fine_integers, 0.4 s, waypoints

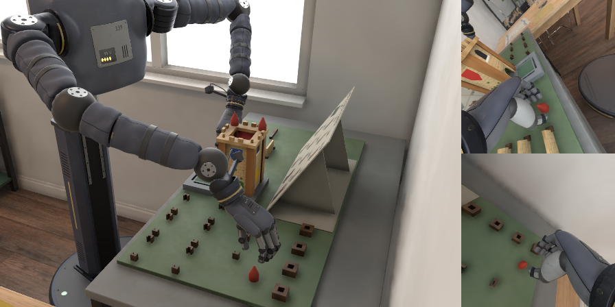R 746 -126 103, 0 0 -100, 96 27 0, 34, tips 15 22 125, 21 71 125, 4 72 125, -12 72 122, -28 73 109. L 314 266 44, 0 0 -100, -38 93 0, 34, tips 15 -22 125, 21 -71 126, 4 -71 125, -13 -72 122, -28 -74 109. Base. Camera 1214 -785 784, -56 68 -48, 76 65 2
74611,-12606,10337,18934,25064,-29,3401,1514,2246,12478,2074,7142,12524,403,7151,12538,-1242,7177,12163,-2795,7344,10948,31358,26611,4400,6006,-30798,45,3367,1493,-2225,12485,2125,-7076,12577,434,-7108,12541,-1255,-7172,12162,-2792,-7360,10913,0,0,0

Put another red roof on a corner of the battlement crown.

74635,-12640,10363,18939,25062,-32,3422,1527,2229,12480,2149,7089,12523,407,7101,12536,-1239,7182,12160,-2790,7362,10948,31424,26627,3058,6008,-30777,-37,3374,1503,-2212,12484,2121,-7125,12574,436,-7104,12540,-1258,-7164,12163,-2790,-7376,10914,0,0,0
